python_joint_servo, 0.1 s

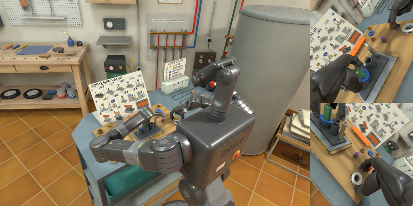R joints 23 55 -35 121 40 -68 30, 420 -236 45, 0 0 -100, 95 30 0, 51, tips 15 14 124, 24 81 126, 7 80 125, -10 40 66, -21 39 60. L joints 65 28 -81 108 37 -72 54, 460 11 70, 3 3 -100, -89 45 -1, 41, tips 15 -16 124, 24 -71 125, 6 -71 126, -10 -43 56, -22 -42 51. Torso joints 346. Base. Camera -308 538 908, 65 -51 -57, -60 -80 3
right.servo_j([0.399, 0.955, -0.609, 2.116, 0.703, -1.180, 0.525])
right.gripper.move(0.051)
right.move_thumb(0.015, 0.014, 0.124)
right.move_index(0.024, 0.081, 0.126)
right.move_middle(0.007, 0.080, 0.125)
right.move_ring(-0.010, 0.040, 0.066)
right.move_little(-0.021, 0.039, 0.060)
left.servo_j([1.139, 0.480, -1.406, 1.882, 0.640, -1.263, 0.936])
left.gripper.move(0.041)
left.move_thumb(0.015, -0.016, 0.124)
left.move_index(0.024, -0.071, 0.125)
left.move_middle(0.006, -0.071, 0.126)
left.move_ring(-0.010, -0.043, 0.056)
left.move_little(-0.022, -0.042, 0.051)
torso.move(0.346)
base.move(0.000, 0.000, 0.000)

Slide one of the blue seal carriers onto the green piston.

right.servo_j([0.368, 0.944, -0.622, 2.088, 0.670, -1.135, 0.517])
right.gripper.move(0.043)
right.move_thumb(0.015, 0.018, 0.124)
right.move_index(0.024, 0.077, 0.126)
right.move_middle(0.007, 0.075, 0.125)
left.servo_j([1.139, 0.481, -1.406, 1.881, 0.640, -1.262, 0.935])
left.gripper.move(0.044)
left.move_thumb(0.015, -0.014, 0.124)
left.move_index(0.024, -0.072, 0.125)
left.move_middle(0.006, -0.073, 0.125)
left.move_little(-0.021, -0.041, 0.051)
